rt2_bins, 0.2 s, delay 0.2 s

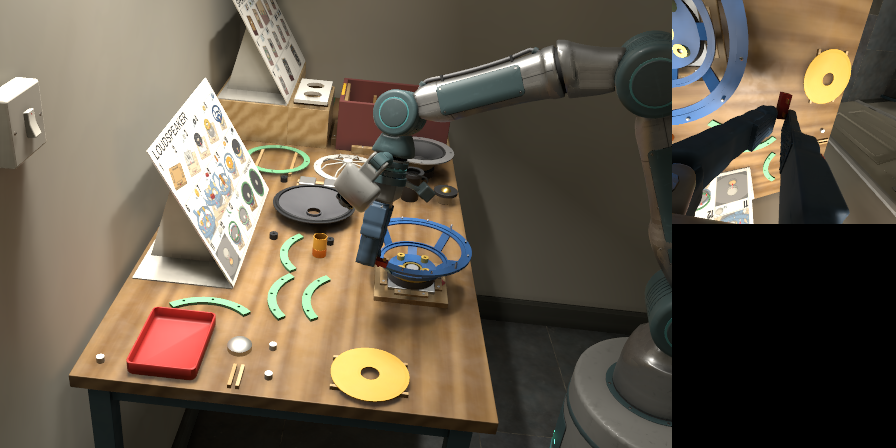R 541 163 136, 0 31 -95, -13 94 31, 11. Base. Camera 185 1121 762, 35 -80 -49, -90 -44 8

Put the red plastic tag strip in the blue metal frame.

0 110 95 127 130 125 177 233 128 128 128
